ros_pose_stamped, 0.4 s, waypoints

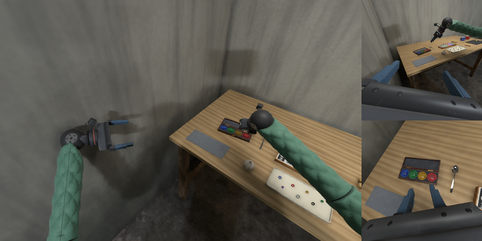R 823 -312 154, 63 -6 -78, -9 -100 0, 39. L 672 266 236, 44 -88 -19, -88 -38 -29, 110. Camera 146 3 765, 76 4 -65, 5 -100 0
right_pose: {position: {x: 0.8226, y: -0.3121, z: 0.1539}, orientation: {x: 0.941, y: -0.044, z: 0.335, w: 0.014}}
right_gripper: {position: 0.0389}
left_pose: {position: {x: 0.6717, y: 0.2655, z: 0.2362}, orientation: {x: 0.589, y: -0.499, z: 0.583, w: 0.251}}
left_gripper: {position: 0.1100}

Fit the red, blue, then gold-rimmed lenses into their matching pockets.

finished: true
